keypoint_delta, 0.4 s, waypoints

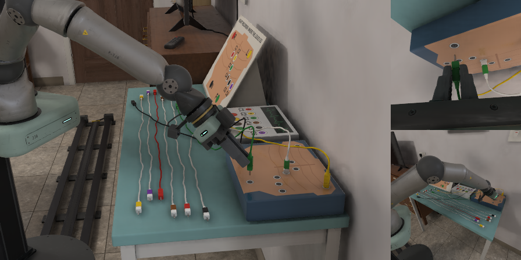R 92 462 913, 65 73 -19, 27 0 96, 11. Base. Camera 567, -1 39 92, 100 3 0

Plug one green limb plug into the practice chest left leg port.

R500506500503500510497500490 B500500500
